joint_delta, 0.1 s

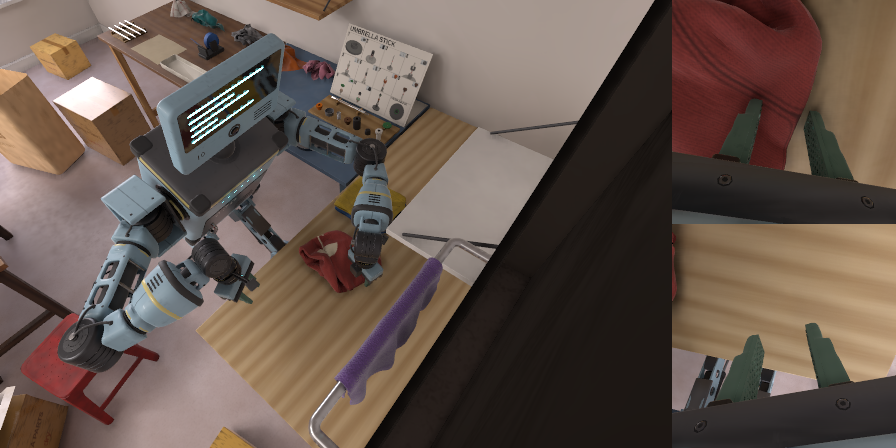R joints 120 61 -73 140 -86 89 -121, 377 -202 923, 14 17 -98, 35 -93 -11, 40. L joints 115 18 -89 79 -94 89 -45, 560 74 794, -6 1 -100, 96 -28 -6, 40. Torso joints 331. Base. Camera 862 -385 1854, -38 44 -81, 79 61 -4

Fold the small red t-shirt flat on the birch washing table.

R500500500499500500500500 L498499499498498497499500 B500500500
